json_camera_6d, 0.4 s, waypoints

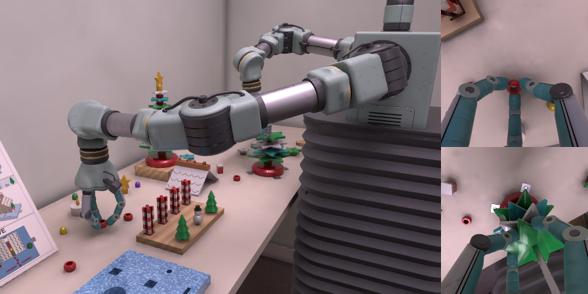R 124 -38 1211, 16 94 32, 99 -17 -1, 35, tips 0 -2 144, 33 16 146, -34 15 146. L -277 171 857, -1 95 31, -31 29 -91, 17, tips 0 16 146, 16 -9 146, -13 -7 146. Base. Camera 455, 1 -95 -30
{"right": {"position": [0.124, -0.038, 1.211], "rotation": [-0.048, -0.312, 0.949, 0.986, -0.168, -0.006], "gripper": 0.035, "thumb": [0.000, -0.002, 0.144], "index": [0.033, 0.016, 0.146], "middle": [-0.034, 0.015, 0.146]}, "left": {"position": [-0.277, 0.171, 0.857], "rotation": [0.952, 0.103, -0.289, -0.307, 0.290, -0.907], "gripper": 0.017, "thumb": [0.000, 0.016, 0.146], "index": [0.016, -0.009, 0.146], "middle": [-0.013, -0.007, 0.146]}, "base": [0.000, 0.000, 0.000]}

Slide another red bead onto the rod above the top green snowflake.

{"right": {"position": [0.119, -0.065, 1.203], "rotation": [-0.048, -0.312, 0.949, 0.986, -0.167, -0.005], "gripper": 0.059, "thumb": [0.000, -0.026, 0.145], "index": [0.044, 0.024, 0.146], "middle": [-0.044, 0.024, 0.146]}, "left": {"position": [-0.218, 0.088, 0.886], "rotation": [0.930, 0.126, -0.346, -0.367, 0.282, -0.886], "gripper": 0.002, "thumb": [0.000, 0.010, 0.143], "index": [0.006, -0.003, 0.141], "middle": [-0.003, -0.002, 0.141]}, "base": [0.000, 0.000, 0.000]}
